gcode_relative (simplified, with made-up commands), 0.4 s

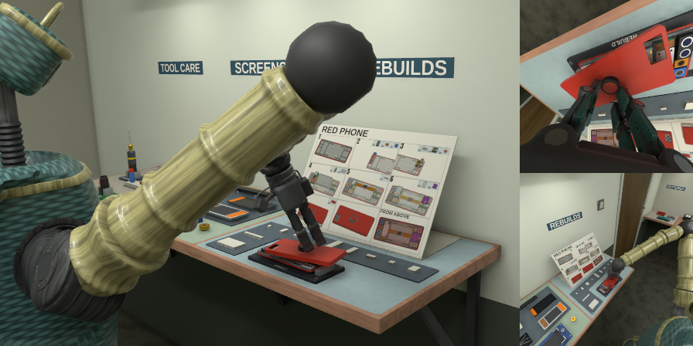R 589 -218 72, 33 -22 -92, 54 84 -1, 29. Camera -222 -1063 494, 61 76 -23, 77 -63 -4

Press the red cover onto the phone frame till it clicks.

G91 G1 X-4.1 Y27.1 Z-4.4 A0.0 B0.2 C-11.6 S22.2
